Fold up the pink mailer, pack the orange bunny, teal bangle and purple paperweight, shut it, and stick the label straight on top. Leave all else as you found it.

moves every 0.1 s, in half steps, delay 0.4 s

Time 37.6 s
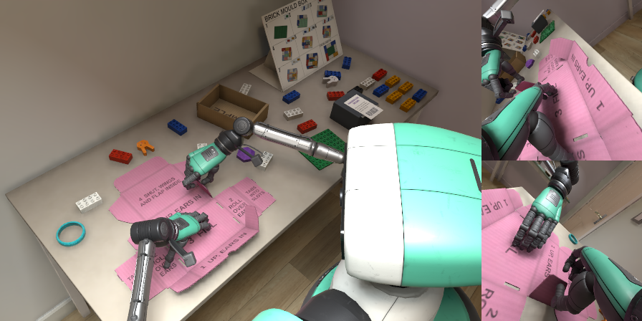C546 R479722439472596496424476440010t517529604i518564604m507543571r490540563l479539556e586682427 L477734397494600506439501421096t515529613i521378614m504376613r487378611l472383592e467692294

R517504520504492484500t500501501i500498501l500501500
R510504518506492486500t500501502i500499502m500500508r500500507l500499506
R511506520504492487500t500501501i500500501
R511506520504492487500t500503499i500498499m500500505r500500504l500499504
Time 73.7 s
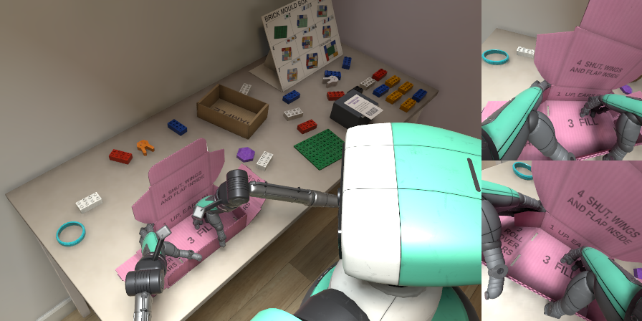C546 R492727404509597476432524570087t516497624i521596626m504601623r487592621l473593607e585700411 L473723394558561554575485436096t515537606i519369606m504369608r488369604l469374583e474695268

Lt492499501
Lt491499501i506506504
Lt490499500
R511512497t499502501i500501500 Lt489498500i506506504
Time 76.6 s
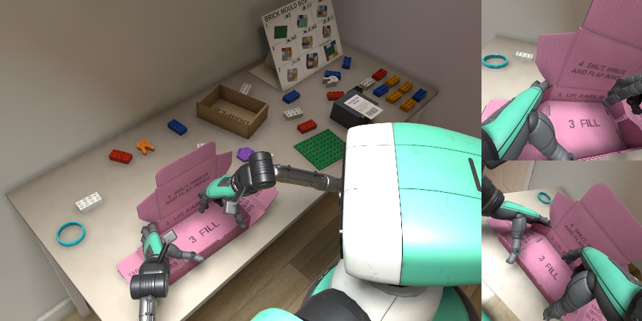C546 R499704402509599495414511550096t515489623i523605624m506604625r487555607l475564608e587694418 L474723394556561556575490435096t515537606i521370607m504369608r488369604l469374583e475695267

hold
hold
Ll501501501
hold
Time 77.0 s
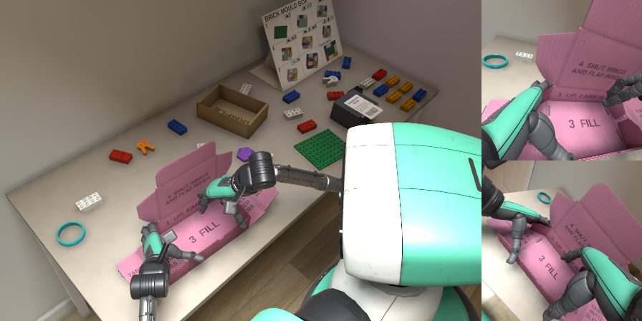C546 R499704402509599495414511550096t515488623i524603625m506606625r490540570l478539563e587694418 L474723394556561555575490435096t515536606i521370607m504369608r488369604l469374583e475695267

Li500501501
hold
hold
Li500501502
hold
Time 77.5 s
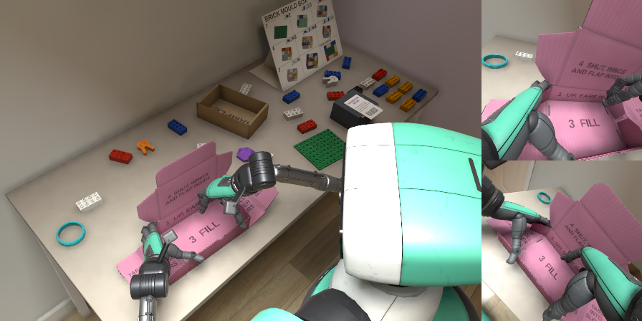C546 R499704402509599495414511550096t515488623i524603625m506606625r490540567l478539559e587694418 L474723394556561555575490435096t515536606i521371607m504369608r488369604l469375584e475695267

hold
hold
Li500503502
hold
hold
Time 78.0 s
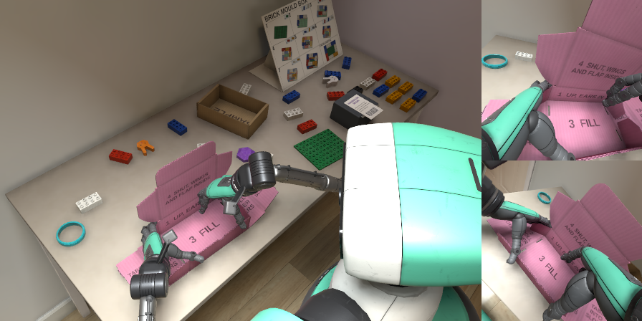C546 R499704402509599495414511550096t515488623i524603625m506606625r490540567l478539559e587694418 L474723394556561555575490435096t515536606i521369607m504369608r488369604l469375584e475695267

Li500503502
hold
Lt488496501
hold
Li501503502
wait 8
Li500503501
hold
hold
R501496501503486506500t500502501i500501500m500497500e517494511 L500518503
R504492504504474510500t500505501i500498500 Li500501502
R508492509506470511500i500499500m500499500
R511492511504470513500t500509502i500498500m500498500r500501498l500500499
R517492511504470513500t500502501i500498500m500497500r500501499l501500500
R522492514504472513500t500503500i500494500m500495500
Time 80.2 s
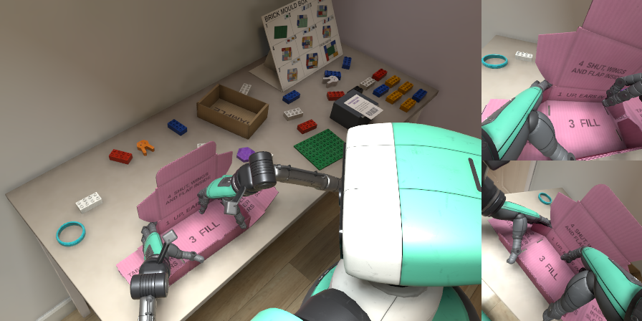C546 R500704402508600496412509547096t515488623i524603625m506606625r490540567l478539559e588693419 L474723394556561555575490435096t515537606i521371607m504369608r488369604l469375584e475695267

R529494522501472513500m500495500l500500501
R536496529501474513500t500503499i500495500m500495500
R548500546500474511500i500495500m500495500 Lt488495502
R556502560500474511500t500504500i500495500m500495500
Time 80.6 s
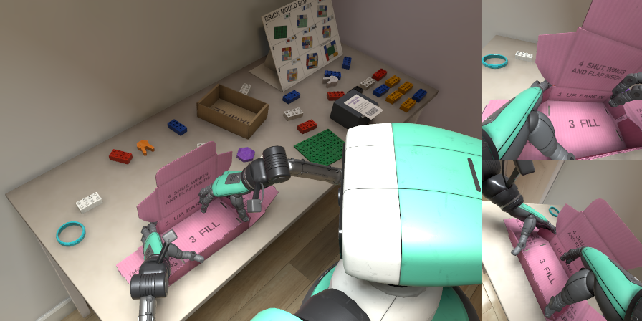C546 R502702404499600500404499526091t515496625i524601625m506602625r490540565l479539559e598692421 L474723394556561555575490435096t515537606i521370607m504369608r488369604l469375584e475695267

R560504573500474511500t500505500i500495500m500495500
R563506578497474511500t500505500i500495500m500495500
R559508580497476511500t500505500i500495500m500495500
R554510576497476514500t500505500i500495500m500495500
